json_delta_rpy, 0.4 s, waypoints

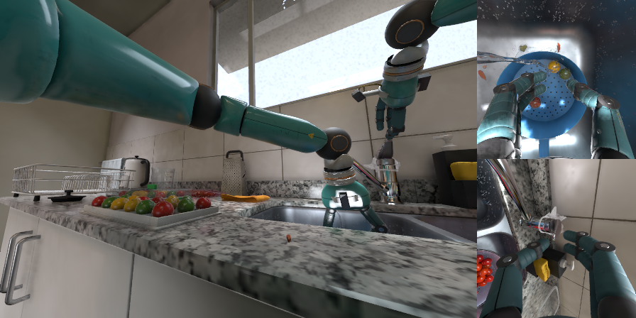R 718 -111 372, 82 0 -57, 57 -1 82, 21, tips 0 -20 145, 12 19 147, -12 19 147. L 632 -3 93, 29 -13 -95, -8 -99 11, 31, tips 0 25 146, 12 -23 147, -12 -24 147. Base. Head 29 -9. Camera 165 41 227, 86 48 15, 49 -87 0

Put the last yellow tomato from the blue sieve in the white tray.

{"right": {"position": {"x": -0.1, "y": 0.2, "z": 0.1}, "thumb": {"thumb_x": 0.0, "thumb_y": 0.3, "thumb_z": 0.0}, "index": {"index_x": 0.0, "index_y": -0.3, "index_z": -0.4}, "middle": {"middle_x": 0.0, "middle_y": -0.3, "middle_z": -0.4}}, "left": {"position": {"x": 4.9, "y": -4.4, "z": -5.8}, "rotation": {"roll": -0.1, "pitch": -0.3, "yaw": 0.0}, "thumb": {"thumb_x": 0.0, "thumb_y": -0.4, "thumb_z": 0.0}, "index": {"index_x": 0.0, "index_y": 0.6, "index_z": -0.1}, "middle": {"middle_x": 0.0, "middle_y": 0.0, "middle_z": -0.1}}}
